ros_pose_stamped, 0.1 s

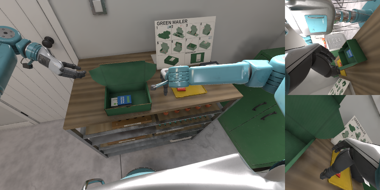R 506 -207 99, 12 -9 -99, 98 -15 14, 90, tips 15 -6 125, 21 100 126, 4 99 126. L 558 178 214, 36 -68 -64, 88 47 0, 34, tips 15 -23 124, 21 -71 126, 4 -72 126. Base. Camera 125 -15 546, 60 -12 -79, -20 -98 0
right_pose: {position: {x: 0.5063, y: -0.2074, z: 0.0988}, orientation: {x: 0.757, y: 0.648, z: 0.017, w: 0.075}}
right_gripper: {position: 0.0901}
right_thumb: {thumb_x: 0.0152, thumb_y: -0.0057, thumb_z: 0.1246}
right_index: {index_x: 0.0213, index_y: 0.0995, index_z: 0.1257}
right_middle: {middle_x: 0.0038, middle_y: 0.0993, middle_z: 0.1257}
left_pose: {position: {x: 0.5580, y: 0.1781, z: 0.2139}, orientation: {x: 0.467, y: 0.777, z: -0.218, w: 0.361}}
left_gripper: {position: 0.0337}
left_thumb: {thumb_x: 0.0150, thumb_y: -0.0226, thumb_z: 0.1244}
left_index: {index_x: 0.0209, index_y: -0.0712, index_z: 0.1258}
left_middle: {middle_x: 0.0040, middle_y: -0.0715, middle_z: 0.1255}
base: {forward: 0.0000, left: 0.0000, turn_left: 0.000}

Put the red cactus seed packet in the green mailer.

right_pose: {position: {x: 0.5194, y: -0.2620, z: 0.0937}, orientation: {x: 0.763, y: 0.643, z: 0.008, w: 0.065}}
right_thumb: {thumb_x: 0.0153, thumb_y: -0.0057, thumb_z: 0.1246}
right_middle: {middle_x: 0.0039, middle_y: 0.0995, middle_z: 0.1257}
left_pose: {position: {x: 0.5580, y: 0.1779, z: 0.2141}, orientation: {x: 0.467, y: 0.777, z: -0.218, w: 0.361}}
left_gripper: {position: 0.0338}
left_thumb: {thumb_x: 0.0152, thumb_y: -0.0224, thumb_z: 0.1251}
left_middle: {middle_x: 0.0040, middle_y: -0.0716, middle_z: 0.1255}
base: {forward: -0.0001, left: 0.0000, turn_left: 0.000}
